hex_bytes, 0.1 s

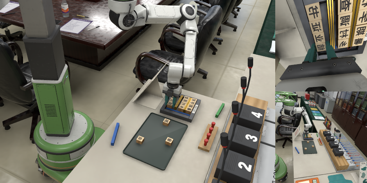R 212 1004 1215, -1 100 0, 90 1 -43, 33. Base. Camera 1042, 2 61 80, 100 -3 0

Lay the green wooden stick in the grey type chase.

805814756800800800A66800800800
